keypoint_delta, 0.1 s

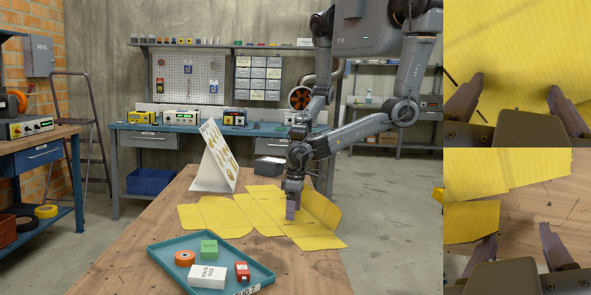R 330 437 1466, 0 100 0, -22 0 98, 62. L 266 467 1187, 1 100 0, 38 0 92, 93. Base. Camera 482, 1 20 98, 100 -3 0

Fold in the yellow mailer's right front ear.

R500503500500500500500500500 L507508500501500504497500496 B500500500
